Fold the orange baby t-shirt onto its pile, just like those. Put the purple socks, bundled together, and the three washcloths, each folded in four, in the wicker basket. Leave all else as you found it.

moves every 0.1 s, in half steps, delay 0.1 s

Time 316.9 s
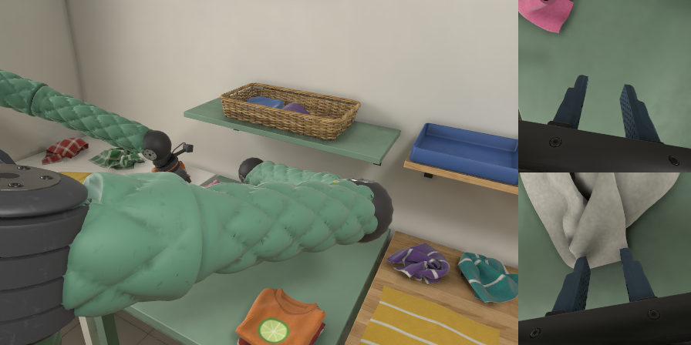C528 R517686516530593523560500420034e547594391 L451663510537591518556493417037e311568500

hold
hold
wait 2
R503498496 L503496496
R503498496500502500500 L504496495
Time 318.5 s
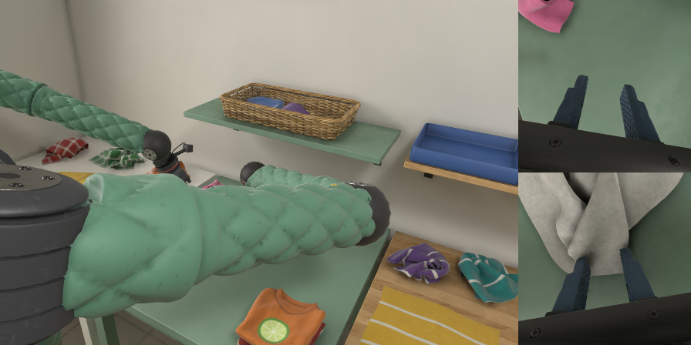C528 R518689516530593523560500420034e546596391 L451663510537591518556493417037e311568500

R504504498500500500496
R503504501500500500509
R504504498
R504504498
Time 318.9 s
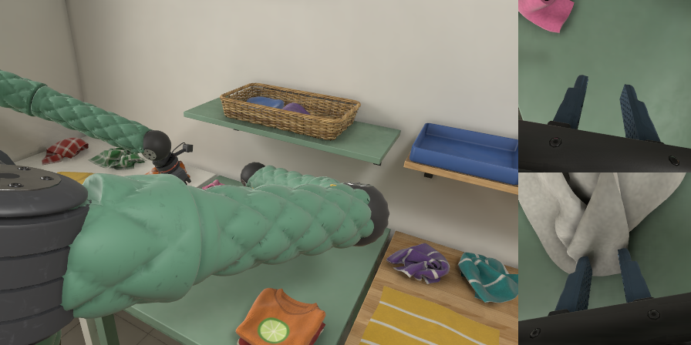C528 R518689516530593523560500420033e546596392 L450663510537591518556493417037e311568500

hold
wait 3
R501504497502500499490
hold
hold
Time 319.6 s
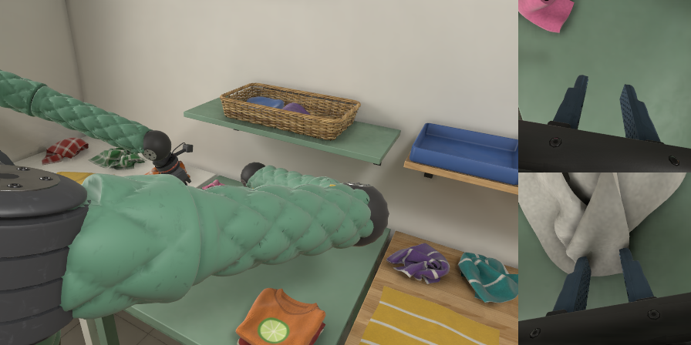C528 R518689516530593523560500420033e546596392 L451663510537591518556493417037e312568500

hold
hold
hold
R503504496500500500490
hold
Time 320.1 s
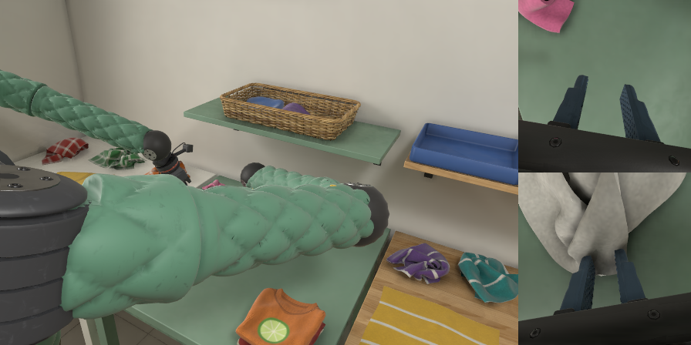C528 R518689516530592523560500420016e546596392 L451663510537591518556493417037e311568500

R501504497500500500497
hold
R501504497498500501493
R501504497498500501493
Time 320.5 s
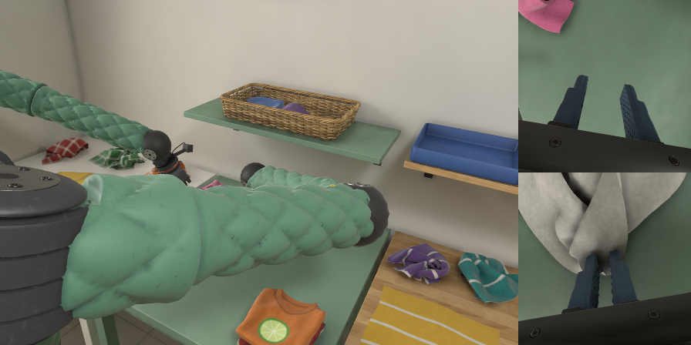C528 R518689516530593523560500420010e546596392 L451663510537591518556493417037e311568500

R501504497500500500495
R501504497501500502495
R502504495
R502504495500500500500
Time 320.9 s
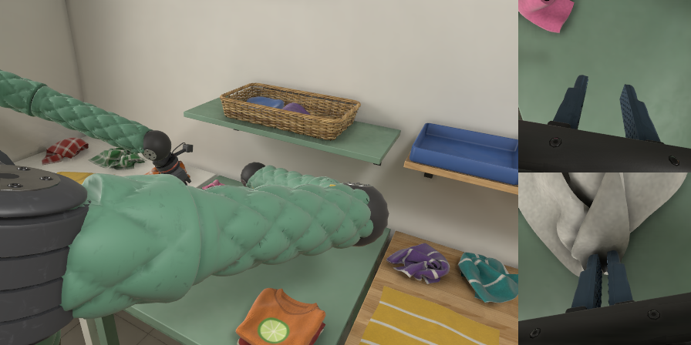C528 R518689516530593523560501420009e546596392 L451663510537591518556493417037e311568500

hold
hold
R495502491500498500500
R489498483501496502500
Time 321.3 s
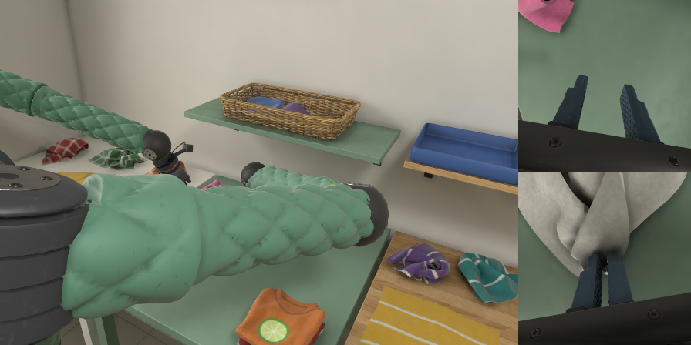C528 R518689516530593523560500420008e546596391 L451663510537591518556493417037e311568500

R481494476499496503500
R473490469500494504500 L500496496
R466490464500492504500
R463490458500492504500
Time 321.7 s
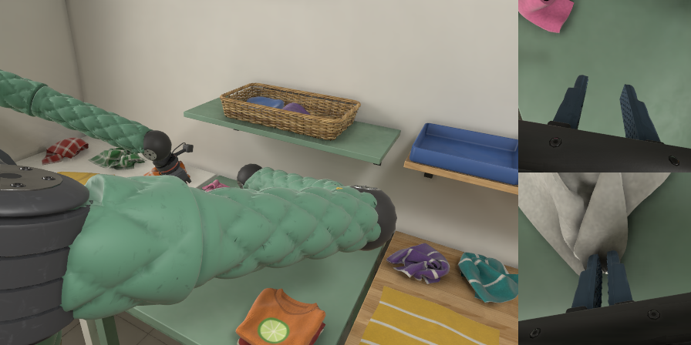C528 R513688510527593525564502423008e550596387 L451663510537591518556493417037e311568500

R461492459500492504500
R461496459498492505500
R462498457498492505500
R460498457500492504500e504504491
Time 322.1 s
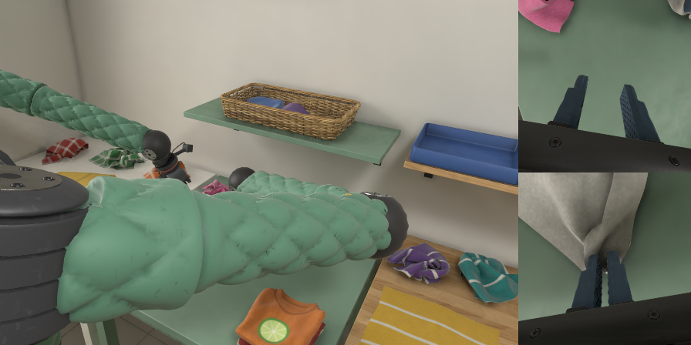C528 R504687502522594525568504427008e553597383 L450663510537591518556493417037e311568500

R462496457500492504500
R463496454500492504500
R465498453498490505500
R466498452497490504500
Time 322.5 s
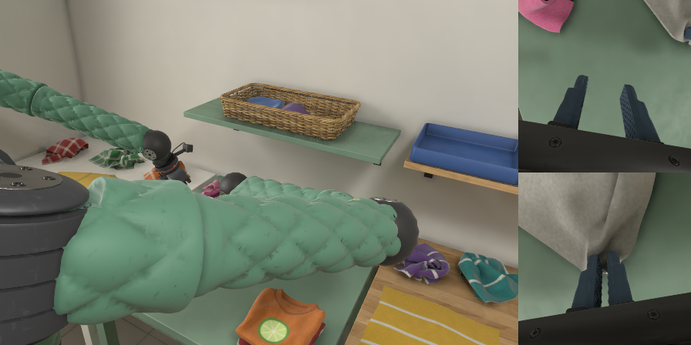C528 R496687493518595527572506431008e556597378 L450663510537591518556493417037e311568500

R470498450499490503500
R472498449499488503500e510502484
R475498447500486504500e511498483
R479496446500486504500
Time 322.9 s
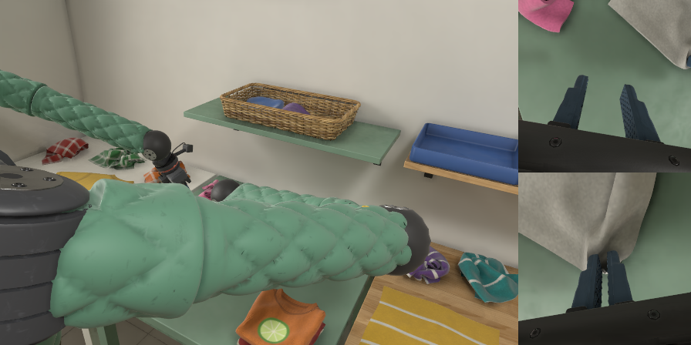C528 R490687482513595528578507438008e559597373 L450663510537591518556493417037e311568500

R480498443499486503500
R480498443499484503500
R483498446499484503500
R487498448499484503500
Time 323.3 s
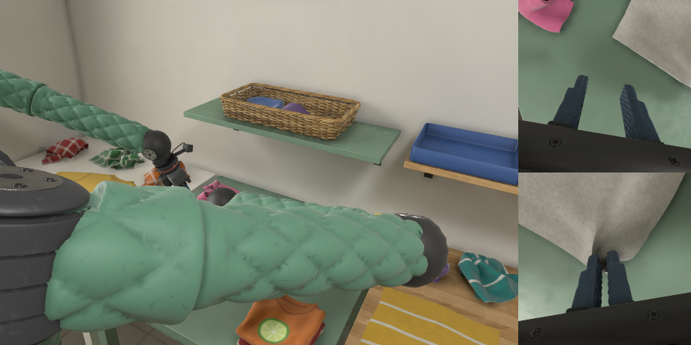C528 R486687471508595529584509447008e563597366 L451663510537591518556493417037e311568500

R494498449498484501500e513492478
R501500450498484501500e515488477
R510498450499486503500
R516498447499484503500
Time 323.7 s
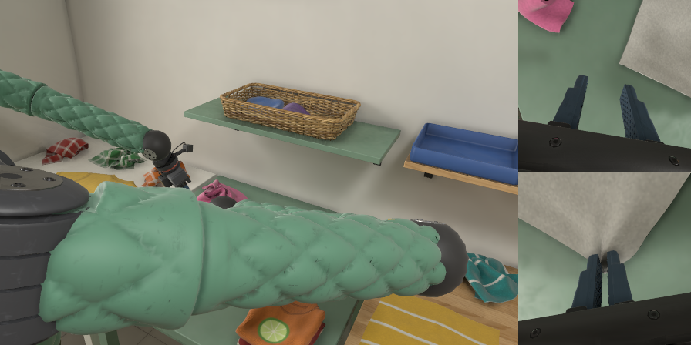C528 R485687462505596529589509456008e566595361 L451663510537591518556493417037e311568500

R522498451498486501500
R522498455498488501500
R519498468498490501500
R513498478500494500500
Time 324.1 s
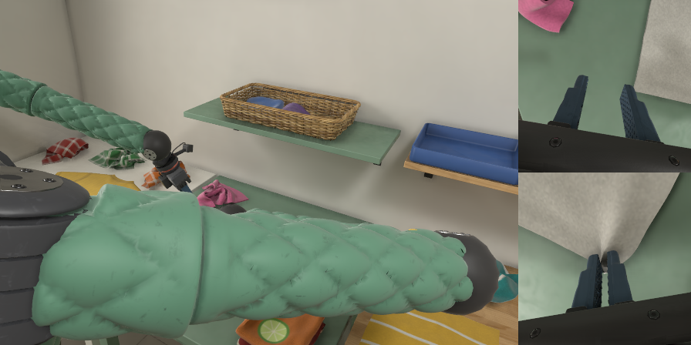C528 R490687451501596528593509466008e571592349 L451663510537591518556494417037e311568500

R507498487
R504498494500498500500
hold
hold
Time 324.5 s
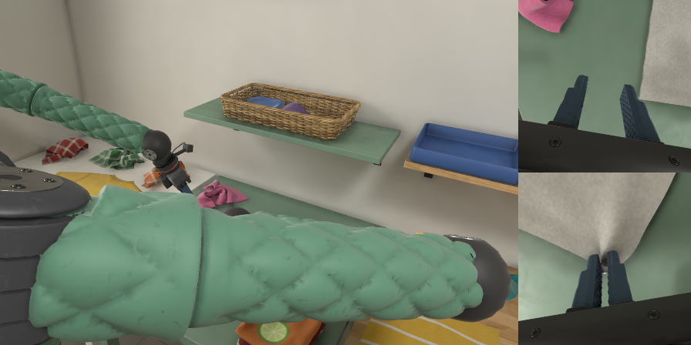C528 R491687450500596528594510467008e572592347 L451663510537591518556494417037e311568500

hold
hold
R497498499
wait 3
R498498492500502500500
R495498487e497498508
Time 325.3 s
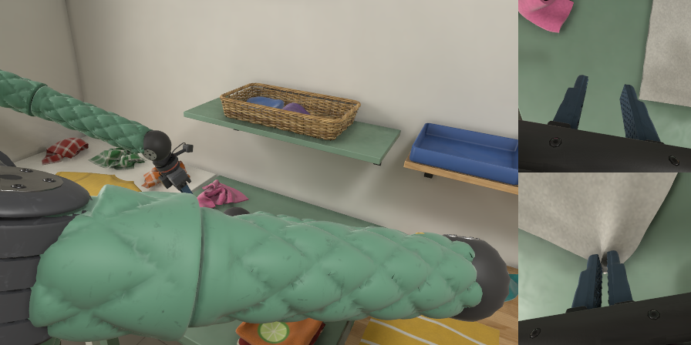C528 R491687450500596528594510467008e572592347 L451663510537591518556494417037e311568500

R493498477497504499500
R489498470496506500500
R484500461496506502500
R485500458496506502500
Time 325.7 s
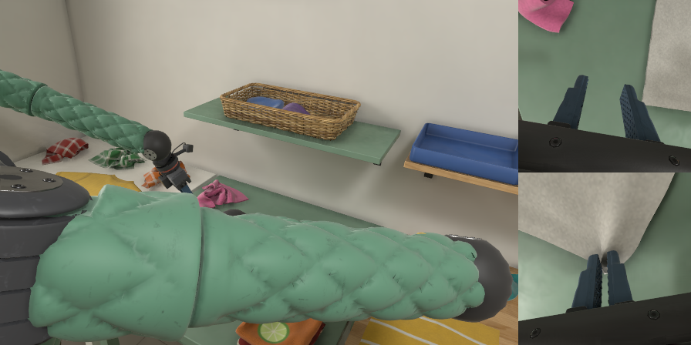C528 R489688445501597526593509463008e572592345 L451663510537591518556494417037e311568500

R487498462496506500500
R490500467496506500500
R491500473
R493498481498504501500
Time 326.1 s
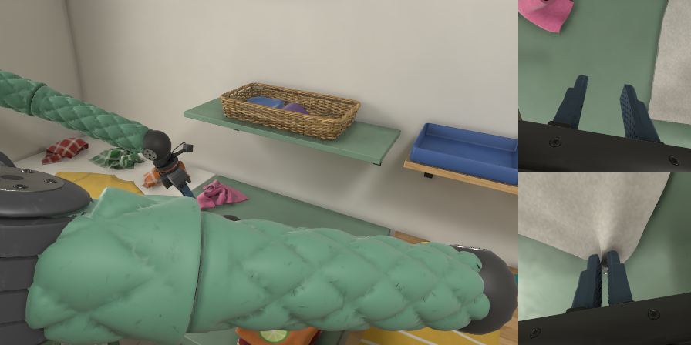C528 R487688438501597524591509459008e573594343 L451663510537591518556494417037e311568500

Re499498507
R498498496
hold
hold
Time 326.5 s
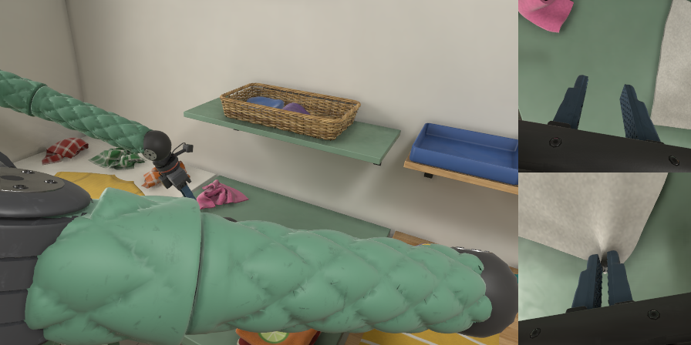C528 R486688436501597523590509458008e573593343 L451663510537591518556494417037e311568500

R499498498500500500532
hold
hold
hold
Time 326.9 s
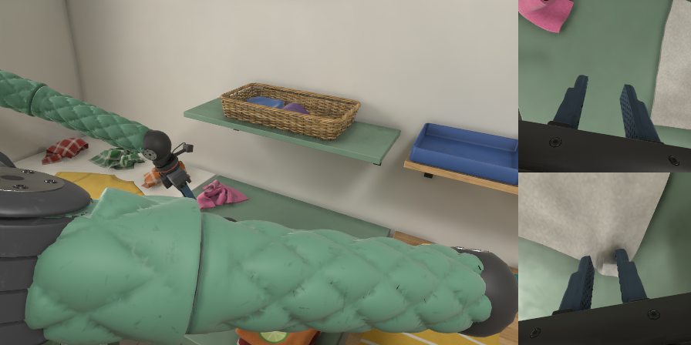C528 R486688436501597523590509458036e573593343 L451663510537591518556494417037e311568500

hold
hold
R500488496 L501498497501506502500
R499478494 L504498495500510504503
R499466494502500499500 L508496494502516508500
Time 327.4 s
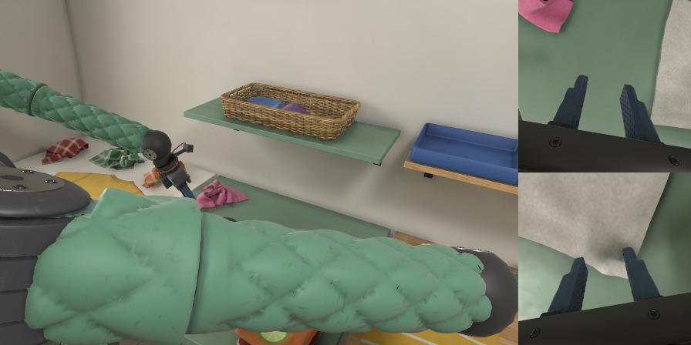C528 R486687436502597523590508458040e573593342 L451663510537591517554494416037e312568500

R500460491502498499500 L508496494504520512505
R504462494 L509498491505526513500
R506464495499496498500e506476504 L511498490505530513500e543484509
R510468497497492499500e505472506 L511498490504532512500e543484509
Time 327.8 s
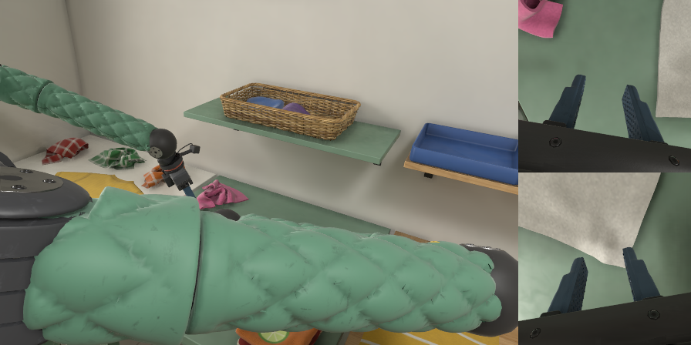C528 R486679435502597524591508459040e575588341 L453664508532594514539500408042e318564502

R514472502496488500504 L508498494504532512504
R518474504495484498500 L509500491502532513500
R520476503494480496506 L509500491502532513500
R522478507492476497500 L508502494503534510500
